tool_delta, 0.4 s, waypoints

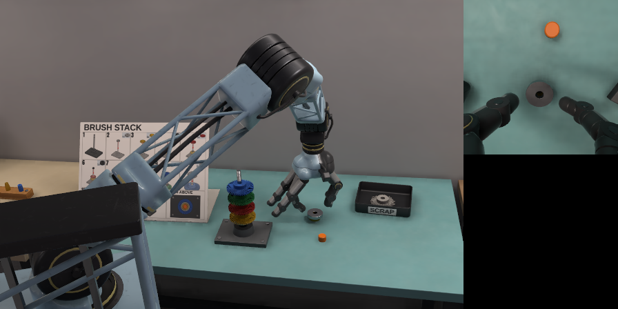R 167 915 1396, 0 100 0, -98 0 -20, 56, tips 0 -43 176, 30 123 159, 0 36 178, -30 121 160. Camera 975, -4 47 88, 100 8 0

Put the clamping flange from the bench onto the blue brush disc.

R501499527500500500497t500503500i500502498m500498500r500504497
